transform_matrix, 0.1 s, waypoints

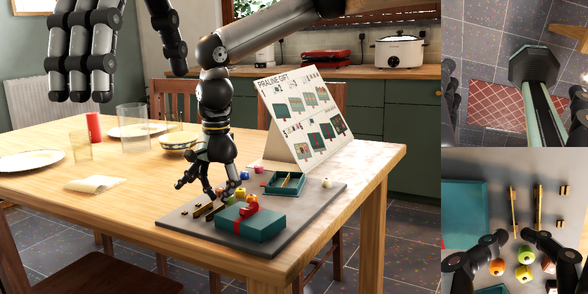R 593 -221 58, 4 0 -100, 99 -16 4, 13, tips 0 -16 144, 23 100 131, 0 15 147, -23 100 131. L 424 238 388, 0 0 -100, 0 -100 0, 126, tips 0 76 145, 23 -74 147, 0 -74 147, -23 -74 147. Base. Camera 172 562 424, 44 -85 -28, -89 -44 -7
right matrix: 0.157 0.987 0.040 0.593 0.988 -0.157 -0.003 -0.221 0.003 0.040 -0.999 0.058; gripper: 0.013; thumb: 0.000 -0.016 0.144; index: 0.023 0.100 0.131; middle: 0.000 0.015 0.147; ring: -0.023 0.100 0.131
left matrix: 1.000 0.001 -0.002 0.424 0.001 -1.000 -0.001 0.238 -0.002 0.001 -1.000 0.388; gripper: 0.126; thumb: 0.000 0.076 0.145; index: 0.023 -0.074 0.147; middle: 0.000 -0.074 0.147; ring: -0.023 -0.074 0.147
base: 0.000 0.000 0.000

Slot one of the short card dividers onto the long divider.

right matrix: 0.146 0.988 0.044 0.593 0.989 -0.146 -0.003 -0.222 0.004 0.044 -0.999 0.050; thumb: 0.000 -0.017 0.144; index: 0.023 0.103 0.129; middle: 0.000 0.015 0.146; ring: -0.023 0.103 0.129
left matrix: 1.000 0.001 -0.001 0.423 0.001 -1.000 0.000 0.237 -0.001 0.000 -1.000 0.388
